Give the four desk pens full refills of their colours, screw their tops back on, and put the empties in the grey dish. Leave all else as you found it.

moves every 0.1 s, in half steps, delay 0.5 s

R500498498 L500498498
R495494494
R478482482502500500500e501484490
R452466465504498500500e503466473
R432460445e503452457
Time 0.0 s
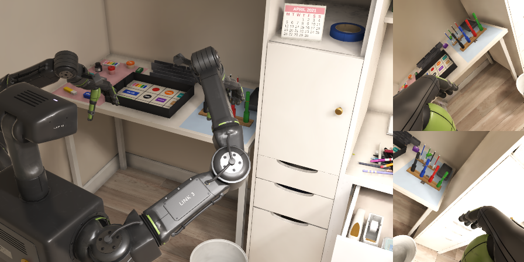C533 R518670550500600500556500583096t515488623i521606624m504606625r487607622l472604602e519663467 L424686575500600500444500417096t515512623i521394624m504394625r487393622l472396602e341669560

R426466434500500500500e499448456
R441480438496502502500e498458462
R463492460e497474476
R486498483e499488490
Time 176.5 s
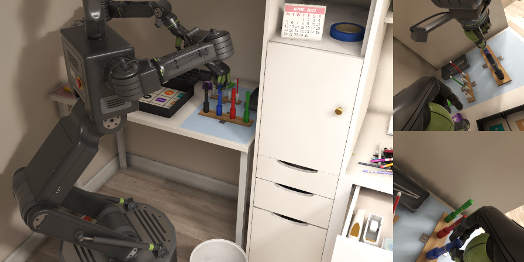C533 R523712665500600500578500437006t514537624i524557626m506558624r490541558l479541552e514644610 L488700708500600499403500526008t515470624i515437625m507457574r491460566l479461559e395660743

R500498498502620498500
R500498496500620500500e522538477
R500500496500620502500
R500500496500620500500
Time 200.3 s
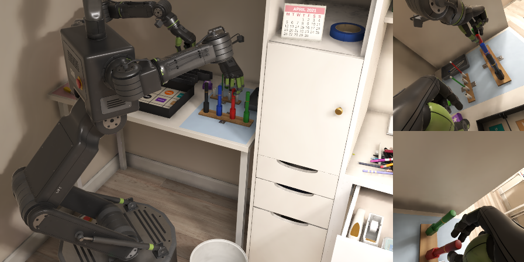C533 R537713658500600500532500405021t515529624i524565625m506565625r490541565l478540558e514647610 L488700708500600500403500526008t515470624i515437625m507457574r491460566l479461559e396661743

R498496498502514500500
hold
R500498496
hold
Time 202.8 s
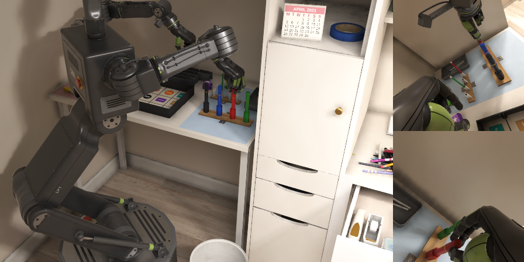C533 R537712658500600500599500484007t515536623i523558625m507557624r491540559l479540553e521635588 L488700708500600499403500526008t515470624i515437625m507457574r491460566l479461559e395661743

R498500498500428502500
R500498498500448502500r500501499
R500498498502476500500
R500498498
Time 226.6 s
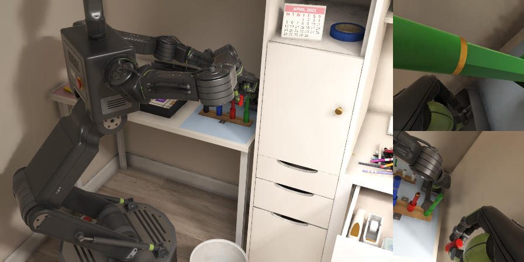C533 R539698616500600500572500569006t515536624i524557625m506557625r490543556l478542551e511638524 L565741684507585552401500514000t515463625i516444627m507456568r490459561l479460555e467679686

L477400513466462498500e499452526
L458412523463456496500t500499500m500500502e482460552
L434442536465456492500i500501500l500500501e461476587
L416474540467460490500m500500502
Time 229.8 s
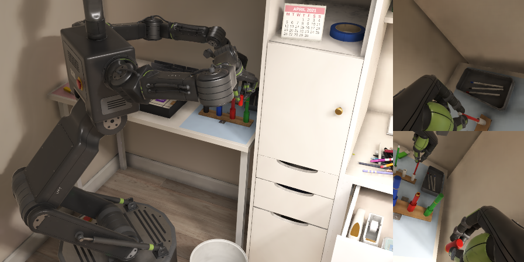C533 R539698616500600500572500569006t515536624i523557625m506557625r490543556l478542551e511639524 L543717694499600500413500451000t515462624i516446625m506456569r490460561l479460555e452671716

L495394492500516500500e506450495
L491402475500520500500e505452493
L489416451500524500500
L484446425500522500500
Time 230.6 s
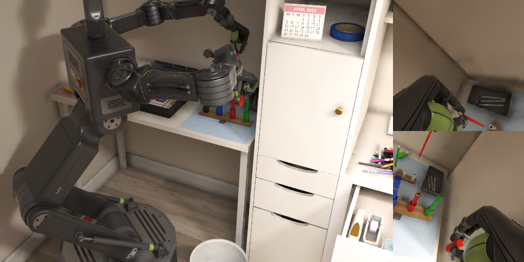C533 R539698617500600500572500569006t515536624i523557625m505557625r490543556l478542551e511639524 L542681689500600500406500466000t515462624i516446625m506456566r490458558l478459553e454653716

L487534451500508500500t502493498e512514485
L491540477e502514498
L495538494498502500500e502520500
L498522500e502516500
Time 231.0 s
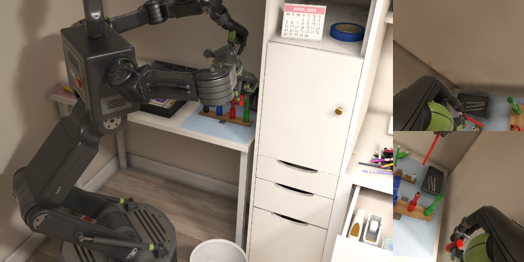C533 R539698616500600500572500569006t515536624i523557625m505557625r490543556l478542551e511639524 L539679667500600500402500479000t515462624i516446625m506456566r490458558l478459553e458652710

hold
hold
hold
L500500496
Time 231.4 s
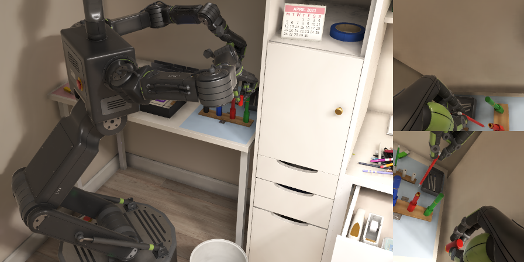C533 R539698616500600500572500569006t515536624i523557625m505557625r490543556l478542551e511639524 L537687660500600500402500483000t515462624i516446625m506456566r490458558l478459553e459655709

Rt500514495 L503502492
L503506492
L500504496
L498502500
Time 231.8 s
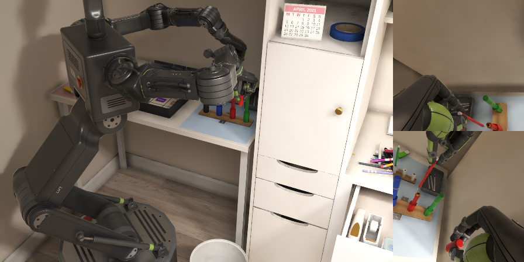C533 R539698616500600500572500569006t515536624i523557625m505557625r490543556l478542551e511638524 L537688660500600500401500483000t515462624i516446625m506456566r490458558l478459553e459656709

hold
hold
hold
L498498500
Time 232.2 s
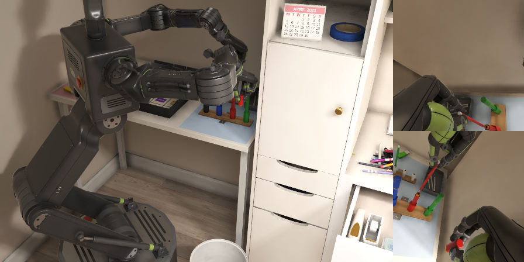C533 R539698616500600500572500569006t514536624i523557625m505557625r490543556l478542551e511638524 L538690659500600500401500483000t515462624i516446625m506456566r490458558l478459553e460657707

L498500500
L498508500
L496512500
L496508500
L496502502
Lt503494499
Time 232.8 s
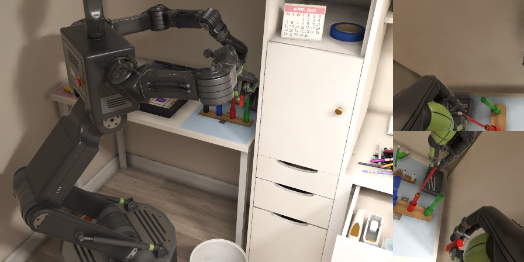C533 R539698616500600500572500569006t514536624i523557625m505557625r490543556l478542551e511638524 L538690659500600500401500483000t515462624i516446625m506456566r490458558l478459553e460657707

hold
hold
L498502500
L496508500
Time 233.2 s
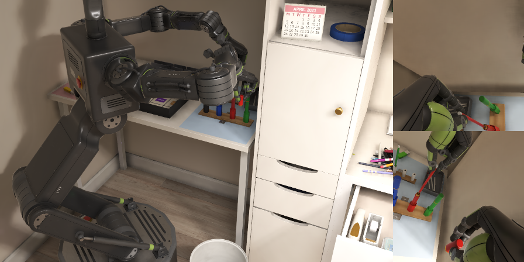C533 R539698616500600500572500569006t514536624i523557625m505557625r490543556l478542551e511638524 L538692659500600500401500483000t515462624i516446625m506456566r490458558l478459553e460658708

L496518500
L494526503
L492544503t501493498
L490562503
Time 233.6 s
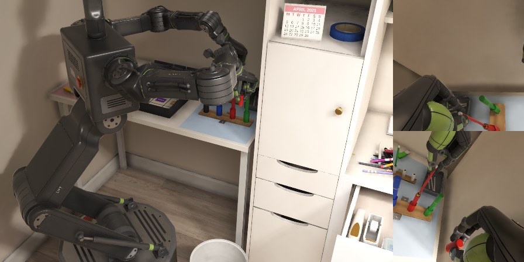C533 R539698616500600500572500569006t514536624i523557625m505557625r490543556l478542551e511638524 L538693659500600500401500483000t516462625i516446625m506456566r490458558l478459553e460659708

L490570503
L492568503e492534505
L494552501e494526503
L496534500e498514500
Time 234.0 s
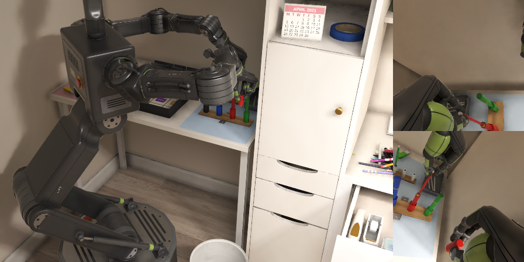C533 R539698616500600500572500569006t514536624i523557625m505557625r490543556l478542551e511638524 L538699659500600500401500483000t516462625i516446625m506456566r490458558l478459553e459662708

L496514500e498508500
Le502502498
hold
hold
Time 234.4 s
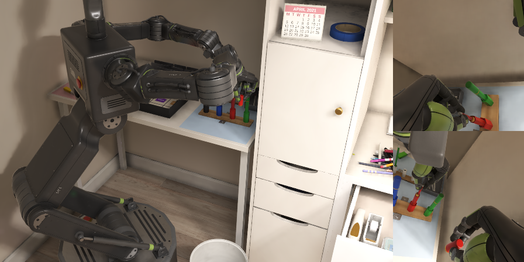C533 R539698617500600500572500569006t514536624i523557625m505557625r490543556l478542551e511639524 L536714659500600500401500483000t516462624i516446625m506456566r490458558l478459553e457670710

L498494500t500497499i500503499
L498490500t500501500i500501500
L498472500t500502500i500498500
L494452503t500504500i499496500
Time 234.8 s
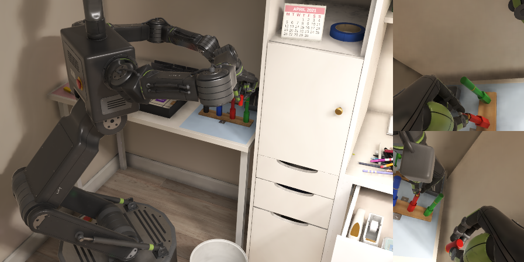C533 R539698616500600500572500569006t514536624i523557625m505557625r490543556l478542551e511639524 L536716659500600500401500483000t516462624i516446625m506456566r490458558l478459553e457671710

L479442510t500507500i499491500m500500502r500500502l500500502
R496498504 L458446521t500505500m500501505
R494498523500494500500 L429462534m500501505l501502503
R493496545500488500500 L410480544i500499500m500500505r500500502l501502504
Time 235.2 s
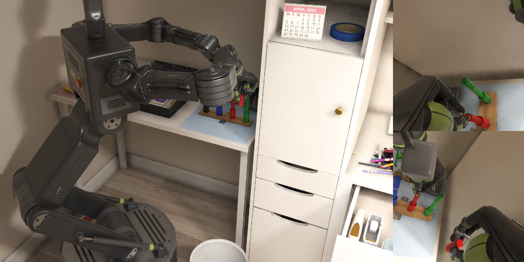C533 R539698616500600500572500569006t514536624i523557625m505557625r490543556l478542551e511639524 L536713659500600500401500483000t515464625i516445626m506456566r490458558l478459553e457670710

R492496573500480500500t500513495i499491496 L401490551500500500500m500500502e431498566
R490496596500474500500 L401494551m500500502r500500502e426492562
R490498606500470498500 L401494549m500500502r500500502l500500502e420498559
R490500608502470500500 L401496547r500500502e415502554
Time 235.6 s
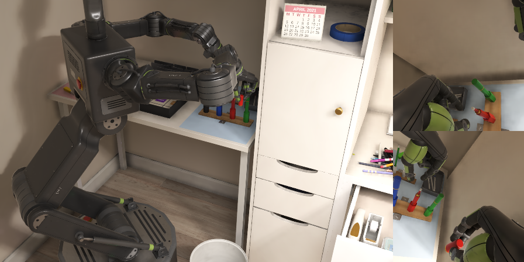C533 R539698618500600500571500570006t514536624i523557625m505557625r490543556l478542551e512638526 L528703663500600500401500483008t515470625i515437626m506457570r490459560l478460555e453665716

R491502604502472500500 L402492545r500500502e411496548
R490510594502474500500 L410494542
R491520565502482498500 L433494532r500501501
R496528535502490498500 L458498519r500501501
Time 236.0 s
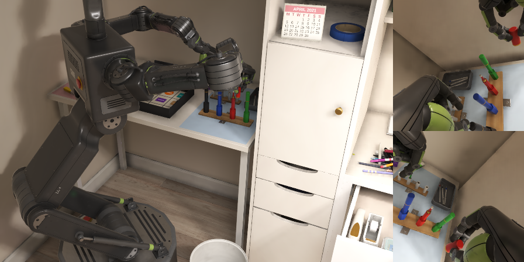C533 R538698637500600499557501582006t513535624i523555624m505557624r490543556l478542551e519634542 L507701674500600500401500483008t515470625i515437626m506457573r490459563l479461558e437665730

R499518512502496500500t502515495 L481498506
hold
hold
L500498498502500500500
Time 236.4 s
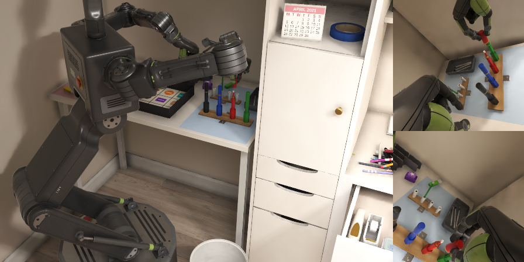C533 R536700657500600500541500591006t513535624i523555624m505557624r490543556l478542551e523634560 L489700683501600499401500483008t515470625i516437626m506457574r490459565l478461559e419664739

hold
hold
hold
hold
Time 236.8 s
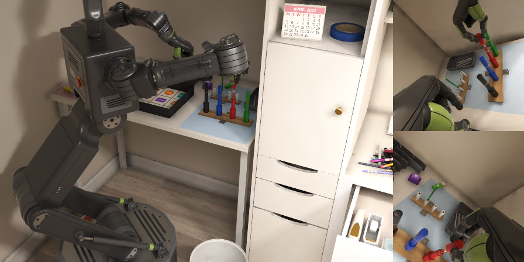C533 R536703658500600500540500592006t513535624i523555624m505557624r490543556l478542551e524635562 L487700683500600499401500483008t515470625i516437626m506457574r490460566l478461559e416664740

R500498496
Rt503515495 L500498498
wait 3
R500506498
R500512498
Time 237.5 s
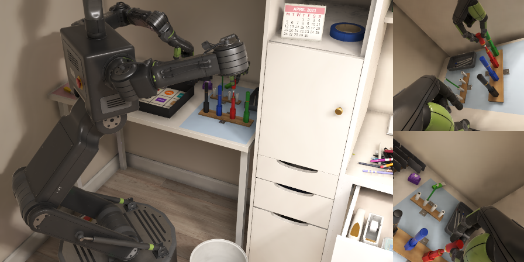C533 R536703658500600500540500592006t513535624i523555624m505557624r490543556l478542551e524636561 L487700684500600500401500483008t515470625i516437626m506457574r490460566l478461559e417664739

R500518498
R500522498
R498528500
R498528500
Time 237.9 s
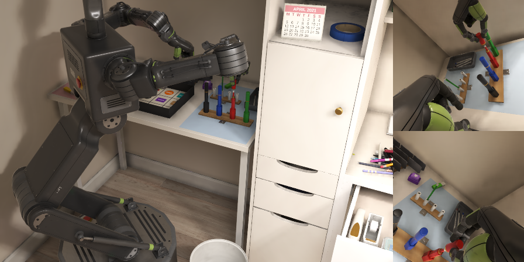C533 R536703658500600500540500592006t514535624i523556624m505557624r490543556l478542551e524636561 L487700683500600500401500483008t515470625i516437626m506457574r490460566l478461559e417664739

R498524500500508500500 L498498498
R498518498500520500500
R496508498498546500500
R498500498498570500500
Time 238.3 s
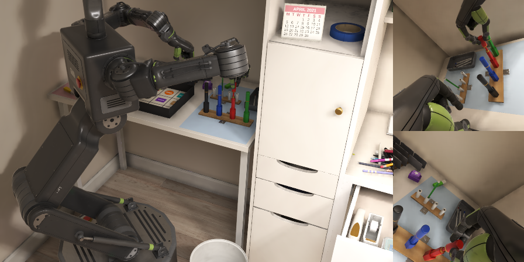C533 R536708658500600500540500592006t514535624i523556624m505557624r490543556l478542551e525638562 L487700683500600500401500483008t515470625i516437626m506457574r490460566l478461559e417664739

R498500500500588498500
R500500502500604498500
R500500500500616500500
R500500500498622500500
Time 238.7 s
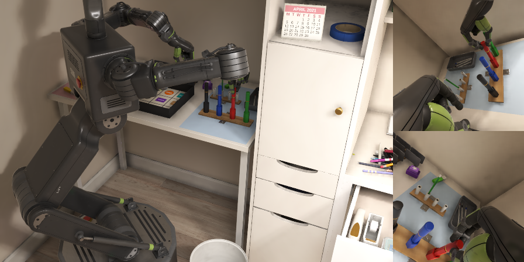C533 R536713658500600500549500587006t514535624i523555624m505557624r490543556l478542551e525640565 L487700683500600500401500483008t515470625i516437626m506457574r490460566l478461559e417664739

R498500498498622498500t504516495i499493498
R498500498498622498500
R498500498500622500500
R498500496500622502500e467528582
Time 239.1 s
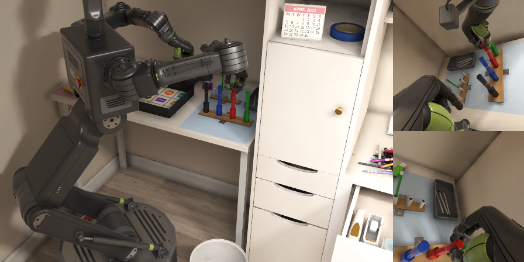C533 R537713658500600501593500536006t514535624i523555624m505557624r490543556l478542551e524639580 L487700683500600500401500483008t515470625i516437626m506457574r490460566l478461559e417664739

R497500494498622502500e460518579
R498500498500620500500
R498500498500618500500
R497502494500610502500t501515495i498492496e467528550
